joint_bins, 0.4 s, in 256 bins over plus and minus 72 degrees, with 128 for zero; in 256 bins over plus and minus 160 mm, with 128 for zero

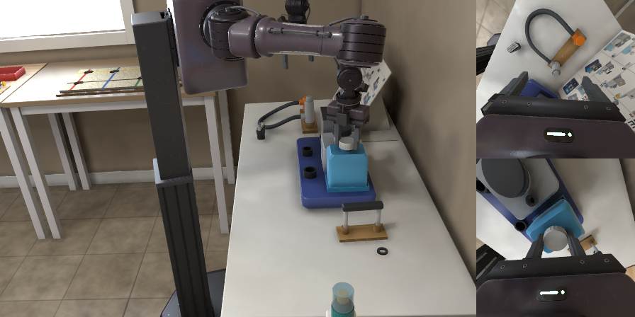R joints 90 41 -110 113 -72 -8 117, 399 -150 184, 0 0 -100, 69 -72 0, 46. L joints 127 71 -136 110 -75 6 -124, 421 372 269, 1 0 -100, 94 34 1, 110. Torso joints 867. Base. Camera -118 -1350 872, 14 86 -49, 98 -20 -8

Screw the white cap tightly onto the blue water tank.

128 128 128 128 128 128 128 131 128 128 128 128 128 128 128 255 128 128 128 128
